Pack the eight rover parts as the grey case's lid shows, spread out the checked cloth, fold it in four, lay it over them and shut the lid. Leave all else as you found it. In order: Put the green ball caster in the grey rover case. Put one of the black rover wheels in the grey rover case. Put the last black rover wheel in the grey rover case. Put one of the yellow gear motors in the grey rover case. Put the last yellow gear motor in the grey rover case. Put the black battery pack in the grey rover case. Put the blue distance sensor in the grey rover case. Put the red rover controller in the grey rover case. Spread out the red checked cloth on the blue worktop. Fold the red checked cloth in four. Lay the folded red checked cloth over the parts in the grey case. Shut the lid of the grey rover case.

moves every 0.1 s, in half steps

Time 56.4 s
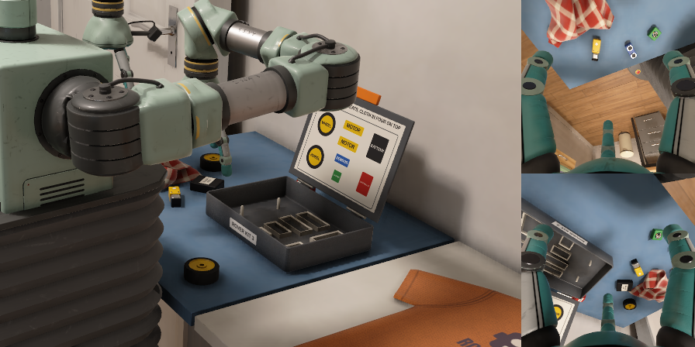C521 R478636614500600500434500576142t500418647i571541647m429541647e527583565 L430622659500600500565500424142t500582647i571459647m429459647e369582685

R500498497 L500498497t500499500i498501500m502501500
Li496503501m504503501
Lt500481506i484509505m516509505
Lt500476507i484509505m516509505
Lt500476506i483509504m517509504
Lt500472502i483510502m517510502
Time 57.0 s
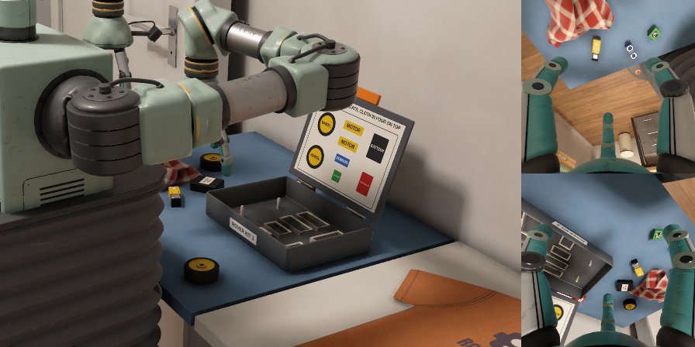C521 R478637615500600500434500576142t500418647i571541647m429541647e527583565 L431622659500600500565500424108t500560653i555468651m445468651e369582685

Lt500469498i483510501m517510501
Lt500469495i486508500m514508500
Lt500470491i489506499m511506499
Lt500472488i493504498m507504498
Lt500473485i494504498m506504498
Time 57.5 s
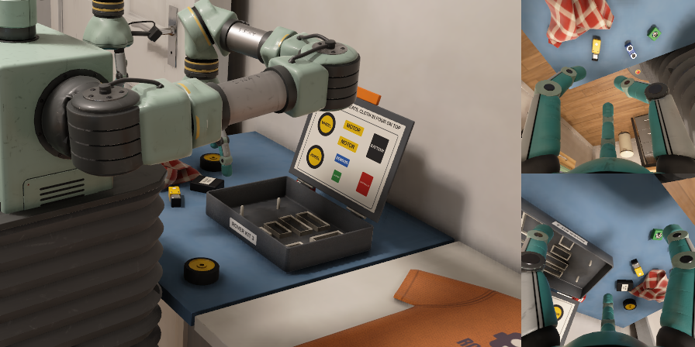C521 R478637615500600500434500576142t500418647i571541647m429541647e527583565 L431622659500600500565500424047t500513645i535480651m465480651e369582685

Lt500476483i495503498m505503498
Lt500478480i495503497m505503497
Lt500482482i495503497m505503497
Lt500485484i496502497m504502497
Lt500488482
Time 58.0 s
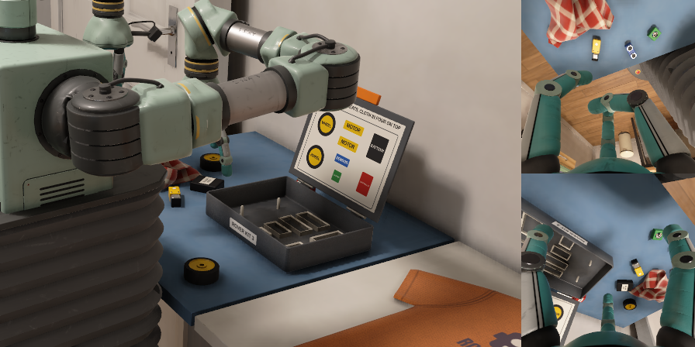C521 R478637615500600500434500576142t500418647i571541647m429541647e527583565 L431622659500600500565500424040t500479618i527484647m473484647e369582685

Lt500493489
L499496496
L498494494t500500496
hold
Lt500500496
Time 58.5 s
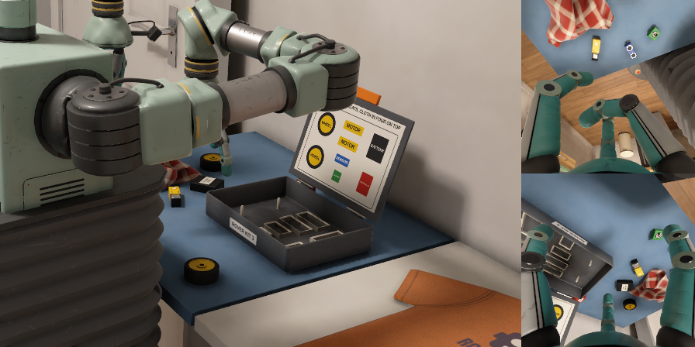C521 R478637615500600500434500576142t500418647i571541647m429541647e527583565 L430622658500600500565500424043t500473605i526485646m474485646e369582685

Lt500500496
Lt500500495
hold
hold
R513494478 L510512480501494502500t500500499
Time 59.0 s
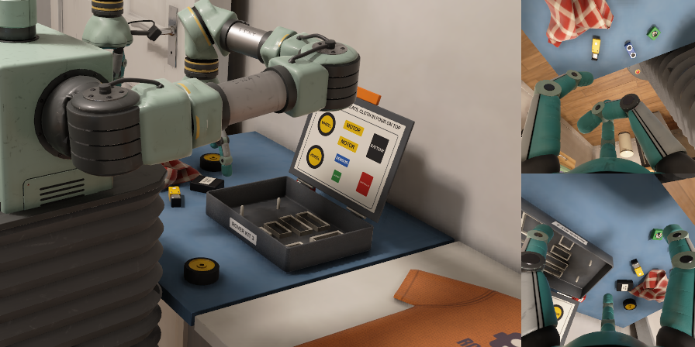C521 R478637615500600500434500576142t500418647i571541647m429541647e527583565 L430621658500600500565500424043t500473599i526485646m474485646e369582685

R531492457 L521528465504488505500
R554488428 L536552441506480508500t500500501
R575486403 L549568424508472511500
R593482380 L556584411509468513500t500500502
R606480360 L560594403509464513500t500499502
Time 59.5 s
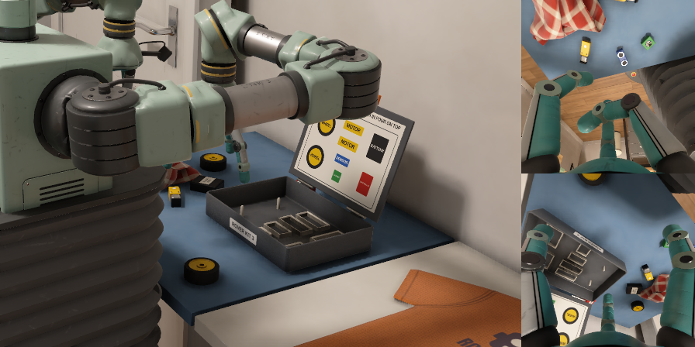C521 R487635602500600500434500575142t500418647i571541647m429541647e535582551 L437631649494600503574506433043t500472600i526485646m474485646e384586686

R613478350 L560602403511462514500t500499502
R617478345 L559604404512462513500t500499502
R617478345 L555602410511464512500t500500501
R618478343 L550598416510466510500
R618478343 L539586434506474508500
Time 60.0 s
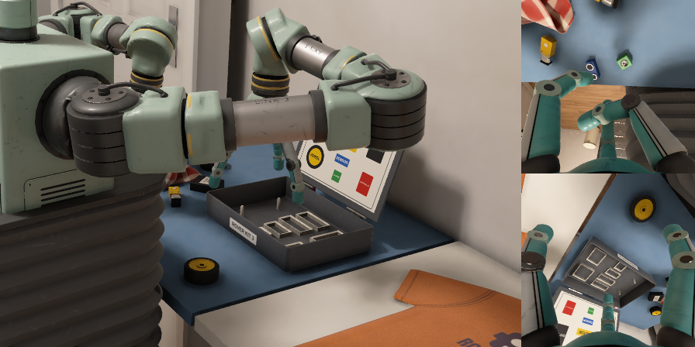C521 R509631574500600500434500575142t500418647i571541647m429541647e543580514 L447650632484598508586518453043t500472602i526485646m474485646e412600681

R615478346 L526572454505482506500
R608478353 L514548475502490503500e533528481
R599480365
R585482386
R568486410
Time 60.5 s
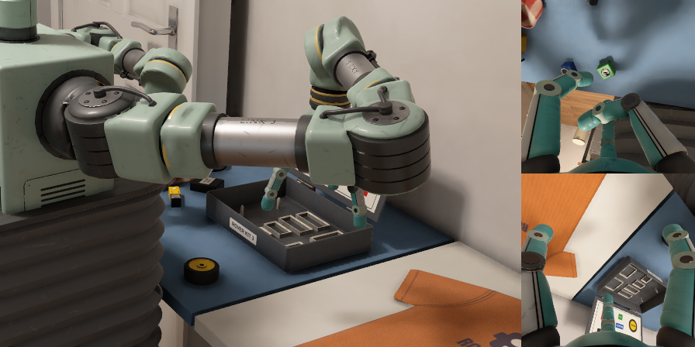C521 R530628547499600500434499576142t500418647i571541647m429541647e537580478 L451659626481598508589521461043t500472602i526485646m474485646e420606677

R543490441
hold
hold
hold
hold
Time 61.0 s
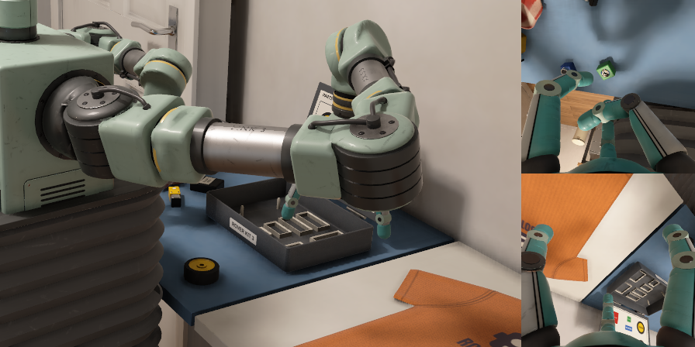C521 R535627540500600500434500575142t500418647i571541647m429541647e533581471 L451660627481598508589521461043t500472602i526485646m474485646e420606677

hold
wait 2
R496494501 L496498501
hold
hold
R496496501 L496498501
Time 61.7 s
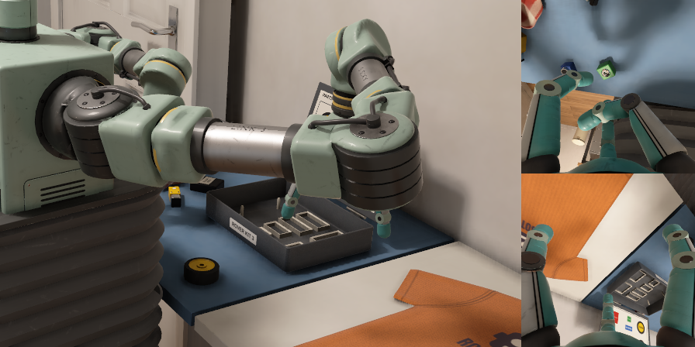C521 R535627540500600500434500576142t500418647i571541647m429541647e533581471 L451660627481598508589521461043t500472602i526485646m474485646e419606677

hold
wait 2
L497516502500498500500
L495534504500496500500
L494552505500494500500
L492560503
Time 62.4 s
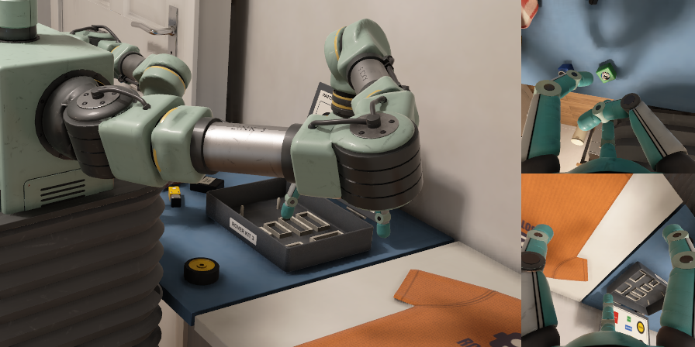C521 R535627540500600500434500576142t500418647i571541647m429541647e533581471 L450663627480598508590521462043t500472602i526485646m474485646e418608677

L494556502502496499500
L494550502
L497532500
L497518500
hold
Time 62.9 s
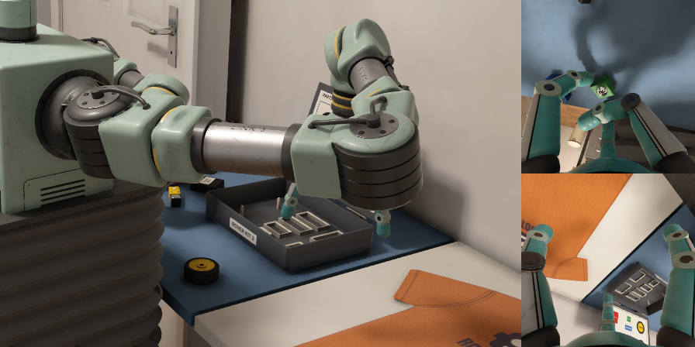C521 R535627540500600500434500576142t500418647i571541647m429541647e533581471 L450672627480598508591521464043t500472603i526485646m474485646e417614677

hold
hold
hold
Li495503501m505503501
hold
Li495503501m505503501
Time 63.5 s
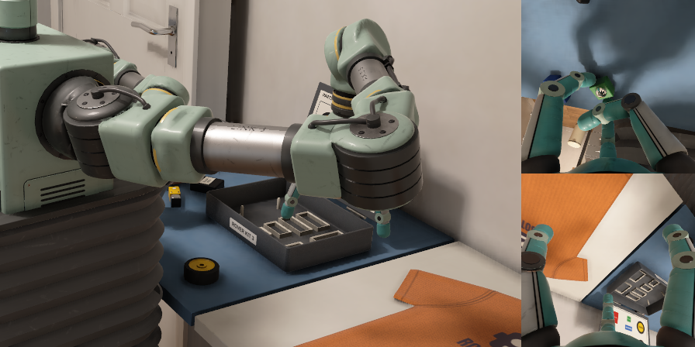C521 R535627540500600500434500576142t500418647i571541647m429541647e533581471 L450673627480598508591521464038t500472602i523487647m477487647e417614677

Li493504500m507504500
Li493504499m507504499
Li494504499
Li492505498m508505498
L498498501i491504498m509504498
Li489503497m510503497
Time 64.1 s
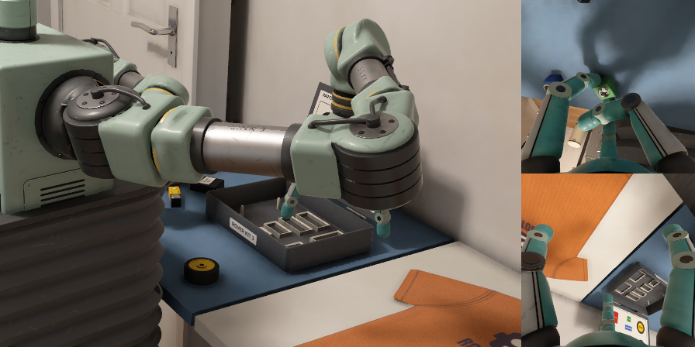C521 R535627540500600500434500576142t500418647i571541647m429541647e533581471 L450672627480598508591521464031t500472602i519491648m481491648e417614677

Li487503495m512503496
Li486502495m514502495
Li485501495m515501495
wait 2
L497486500
L497470500
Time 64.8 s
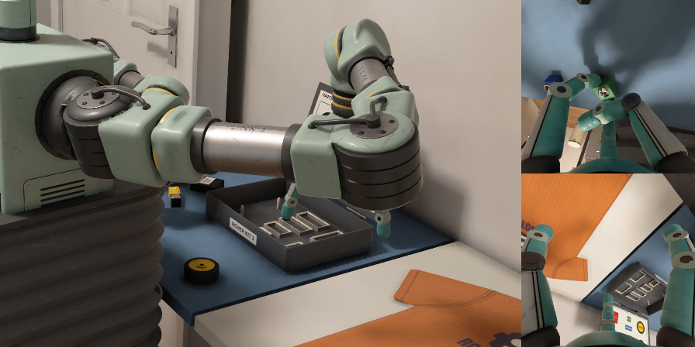C521 R535627540500600500434500576142t500418647i571541647m429541647e533581471 L450672627480598508591521464031t500472602i518490648m481490648e417614677

L497442500
L497424500
L497434500
L497456500
hold
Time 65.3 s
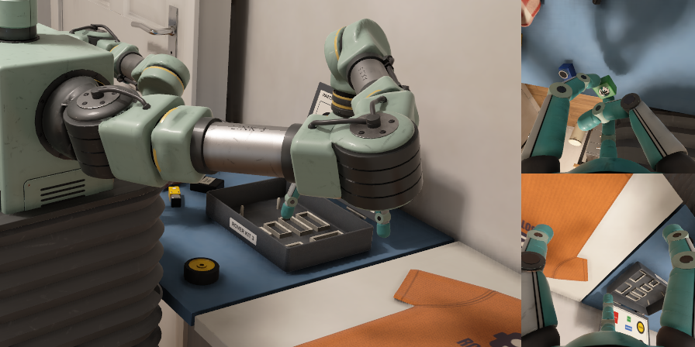C521 R535627540500600500434500576142t500418647i571541647m429541647e533581471 L450662627481598508591521464031t500472602i518490648m481490648e418607678

hold
hold
hold
L497478500
L504458499500496500500
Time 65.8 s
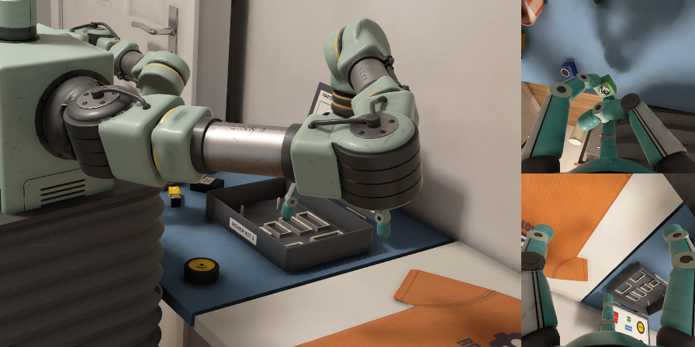C521 R535627540500600500434500576142t500418647i571541647m429541647e533581471 L450661627480598508591521464030t500472603i518490648m481490648e418606678

L534450492500484500500e528480491
L569454486500468500500
L603468478498452501500
L624478473498442501500
L635484470498438501500
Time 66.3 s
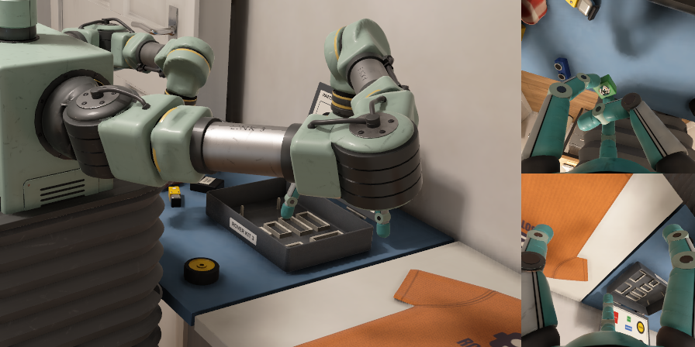C521 R535627540500600500434500576142t500418647i571541647m429541647e533581471 L462654625479598504596522482031t500472602i518490648m481490648e427604673

L637490471500436500500e589494442
L637494471500436500500e589498435
L639498472502434499500
L640502471500434500500
L637506471500436500500
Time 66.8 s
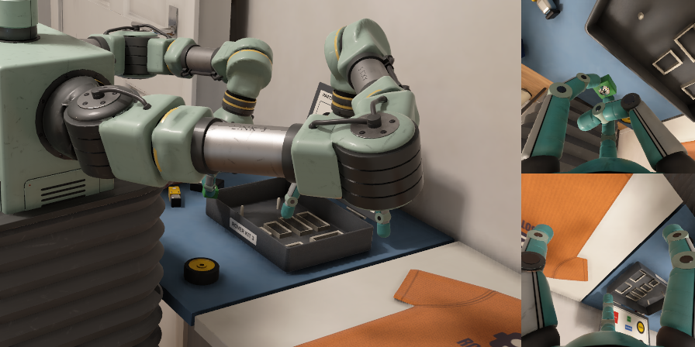C521 R535626540500600500434500576142t500418647i571541647m429541647e533581471 L489653619478597495595523523031t500472602i518490648m481490648e444603661

L629514472500440500500
L614522476502448499500
L579536482502462499500
L543544491
L516536498
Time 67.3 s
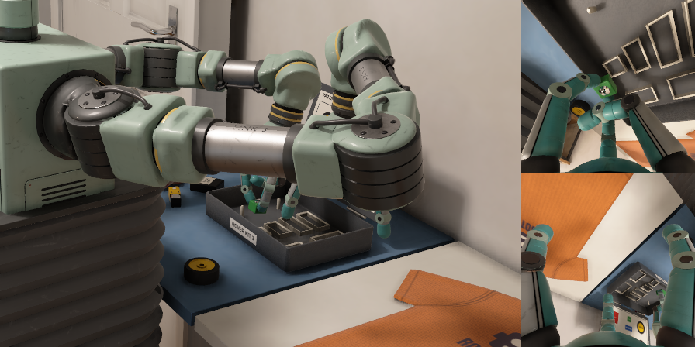C521 R535627540500600500434500576142t500418647i571541647m429541647e533581471 L509658614480597488583523551030t500472602i518490648m481490648e455606648

L503522500
hold
hold
hold
hold
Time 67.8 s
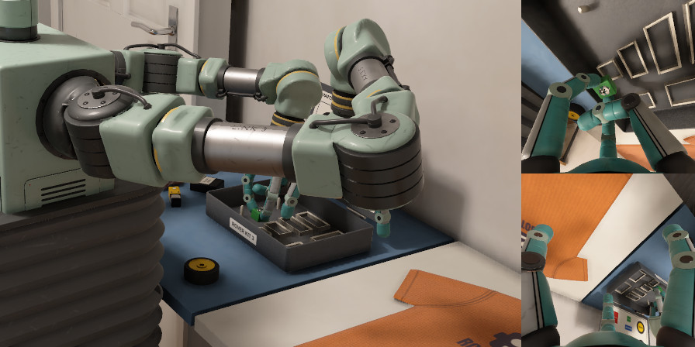C521 R535627540500600500434500575142t500418647i571541647m429541647e533581471 L509661614480597488582523552030t500472603i518490648m481490648e455608647

L497512500499498498500
L497524502499494498500
L497536502
L497538502
L497536500
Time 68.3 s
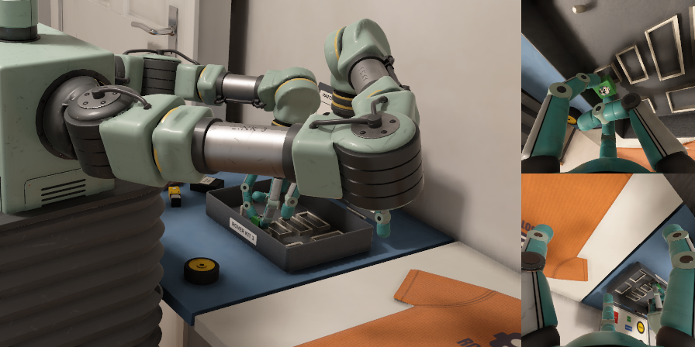C521 R535627540500600500434500576142t500418647i571541647m429541647e533581471 L510665614481597487581523554031t500472602i518490648m481490648e455611647

L497530500
L497520500
hold
hold
hold
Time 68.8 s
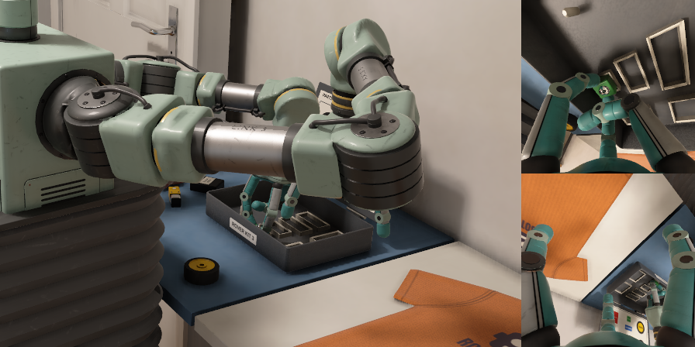C521 R535627540500600500434500575142t500418647i571541647m429541647e533581471 L510669614481597487581523554031t500472602i519490649m482490648e454614646

Li504497500m496498500
Li506496500m494496500
L496500498
Li507496500m495497500
Li502499499m499499499
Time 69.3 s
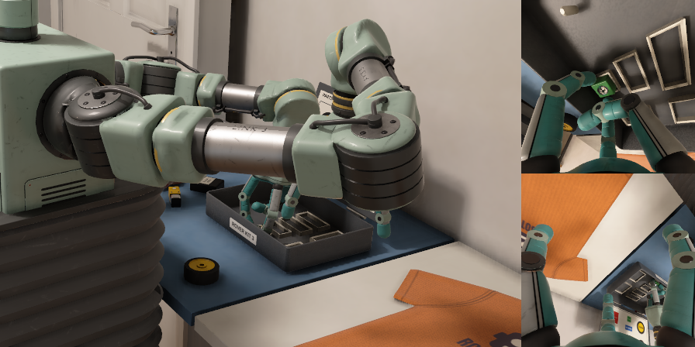C521 R535627540500600500434500576142t500418647i571541647m429541647e533581471 L510670614481597487581523554039t500472603i525486649m477487648e454614646

Li499500499
Li497501499
hold
Li498501499
hold
hold
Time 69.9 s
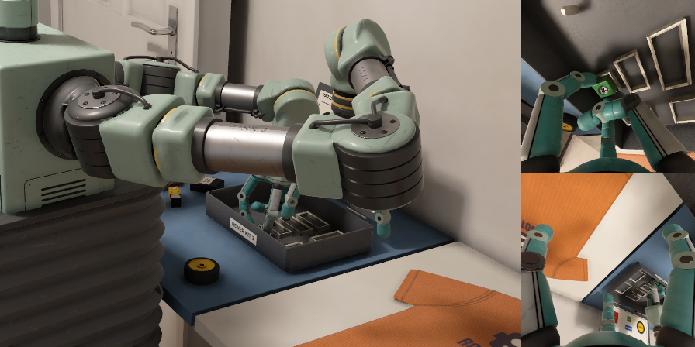C521 R535627540500600500434500576142t500418647i571541647m429541647e533581471 L509670614481597487581523554038t500472603i523487647m477487647e454614646

hold
L497478502
L496456501
L490426493502496499500e504462509
L480410480503492498500e502456513
L462418451508484494500e495470516
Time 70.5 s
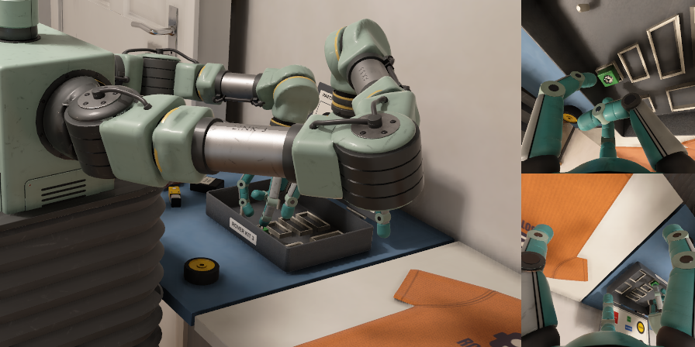C521 R535627540500600500434500576142t500418647i571541647m429541647e533581471 L509662613482598488580522555038t500472602i523487647m477487647e454610648

L443438423510478490500e494490512
L428462399513472488500e493502508
L418478389512468486500e499512498
L414490387514464485500e508510487
L414498387512464486500e515506479
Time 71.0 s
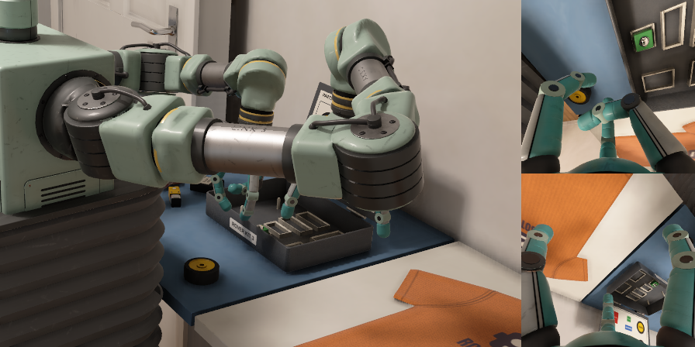C521 R535627540500600500434500576142t500418647i571541647m429541647e533581471 L497654597491599493571511570038t500472602i523487647m477487647e453609649

L418502392512466486500e523502468
L425506401511470487500e527498463
L441516424508476491500e524502465
L459524451505484494500e513508478
L477522475e506508488
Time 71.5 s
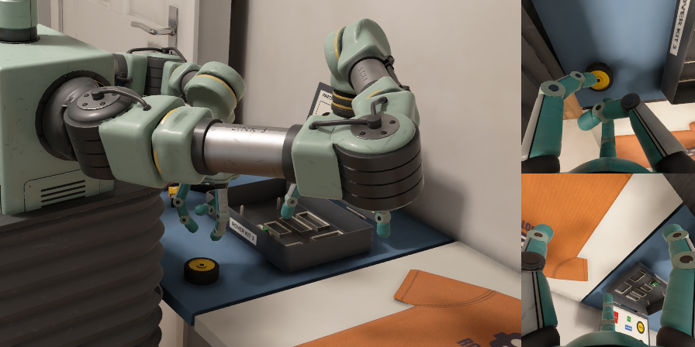C521 R535627540500600500434500576142t500418647i571541647m429541647e533581471 L485656580500600500557500582038t500472602i523487647m477487647e457609643

hold
hold
L496500498
hold
hold
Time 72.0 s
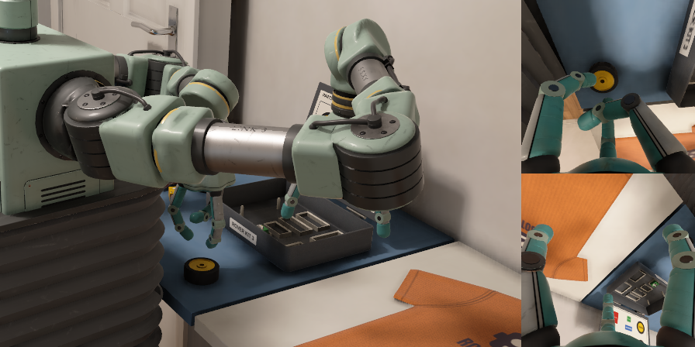C521 R535627540500600500434500576142t500418647i571541647m429541647e533581471 L483658579501600500556499583038t500472603i523487647m477487647e458610643

Li507496500m494496499
Li508495501m493496500
Li508495500m492495500
Li509495500m491495500
Li508495500m491495500
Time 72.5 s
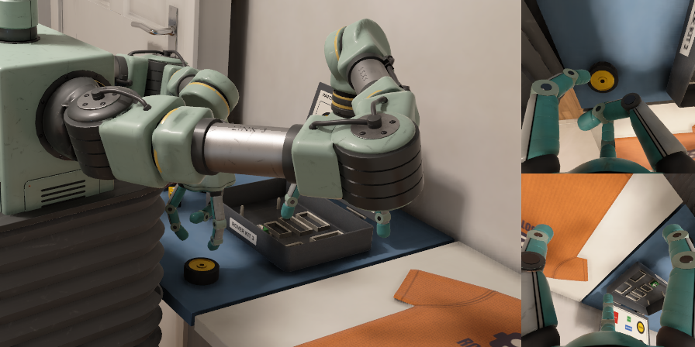C521 R535627540500600500434500576142t500418647i571541647m429541647e533581471 L483658579501600500556500583051t500472602i531482647m469482647e458610643

Li509495500m491495500
Li508496500m492495500
hold
hold
hold
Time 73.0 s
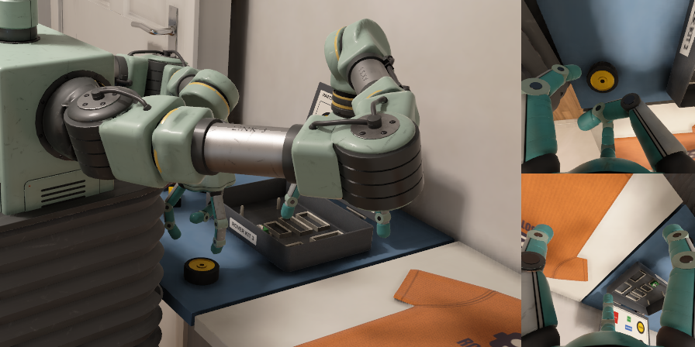C521 R535627540500600500434500576142t500418647i571541647m429541647e533581471 L483658579501600500556500583067t500472602i542476647m458476647e458610643

hold
hold
hold
L505516496
L511532494
L514550495500500503500
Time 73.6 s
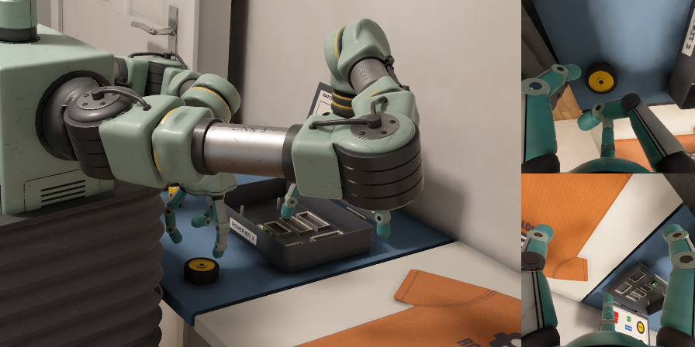C521 R535627540500600500434500576142t500418647i571541647m429541647e533581471 L485661578501600500556500583067t500472602i542476647m458475647e458611642

L510558497
L506556498
L502550499e494520499
L499532498e499506498
L497518500
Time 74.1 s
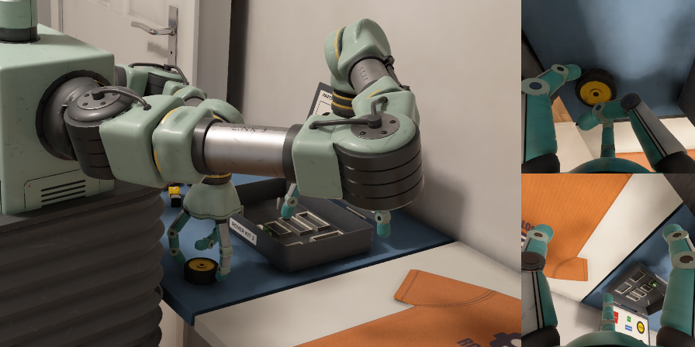C521 R535627540500600500434500576142t500418647i571541647m429541647e533581471 L486670578499600500556500583067t500472603i542476647m458475647e457616641

hold
hold
hold
hold
Li491505500m509506500
Li490506500m510506500
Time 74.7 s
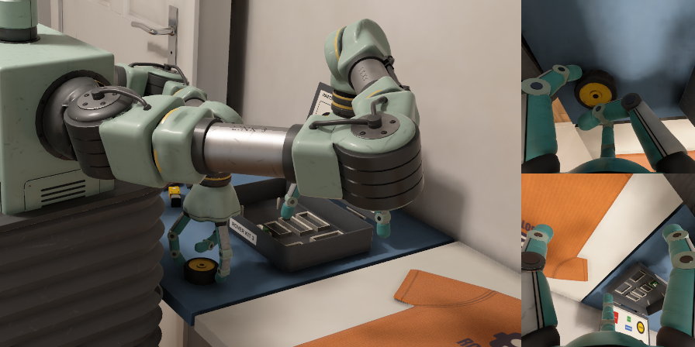C521 R535627540500600500434500576142t500418647i571541647m429541647e533581471 L486671578499600500556500583062t500472602i538478647m461478647e457616641

Li490505500m510506500
Li494503499
Li491504498m508504499
Li488504497m511505498
Li487504497m513505497
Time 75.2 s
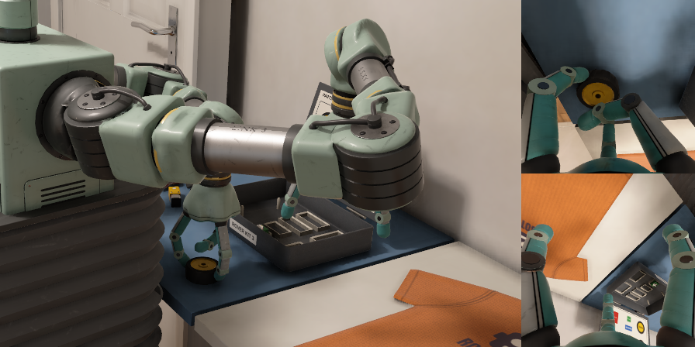C521 R535627540500600500434500576142t500418647i571541647m429541647e533581471 L486671578499600500556500583054t500472602i534483647m465483647e457616641

Li486502497m514503497
Li485500497m515501497
Li484498497m516499497
hold
hold
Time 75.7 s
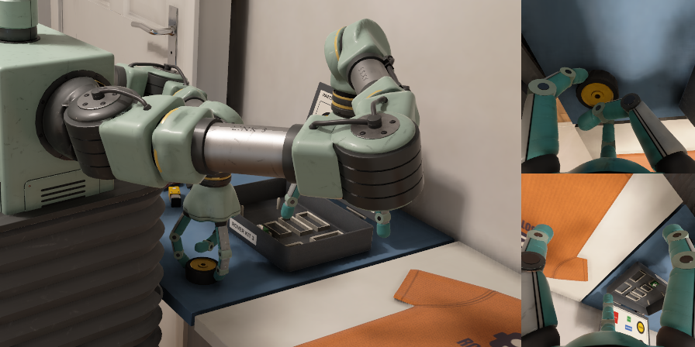C521 R535627540500600500434500576142t500418647i571541647m429541647e533581471 L486671578499600500556500583054t500472602i533481647m466481647e457616641

L497484500
L497468500
L497440500
L497424500
L497434500
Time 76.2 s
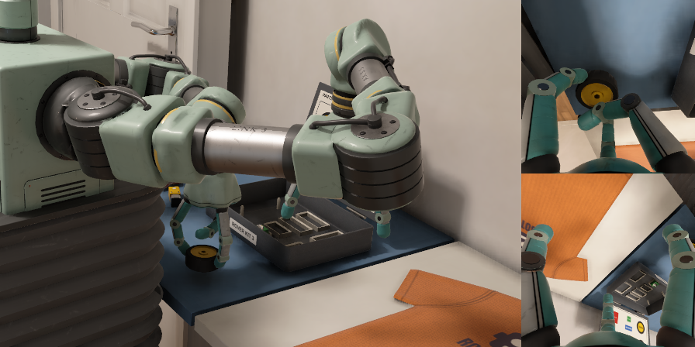C521 R535627540500600500434500576142t500418647i571541647m429541647e533581471 L486663578499600500556500583055t500472603i533480647m466480647e458612642

hold
L497480500
hold
hold
hold
L498474504
